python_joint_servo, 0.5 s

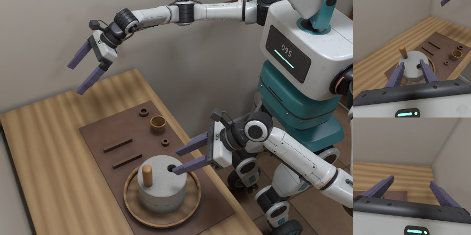R joints 80 34 -58 69 -132 68 31, 762 -286 1080, 74 -2 -67, -3 -100 0, 128. L joints 71 52 -60 114 -117 66 29, 578 146 1050, 63 -37 -68, -51 -86 -1, 54. Torso joints 369. Base. Camera 836 663 1869, -29 -61 -74, -91 41 2
right.servo_j([1.390, 0.597, -1.021, 1.199, -2.305, 1.194, 0.533])
right.gripper.move(0.128)
left.servo_j([1.233, 0.903, -1.046, 1.989, -2.049, 1.156, 0.503])
left.gripper.move(0.054)
torso.move(0.369)
base.move(0.000, 0.000, 0.000)

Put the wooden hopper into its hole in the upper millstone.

right.servo_j([1.389, 0.597, -1.022, 1.200, -2.306, 1.193, 0.535])
left.servo_j([1.204, 0.743, -1.109, 2.150, -2.173, 1.240, 0.654])
left.gripper.move(0.078)
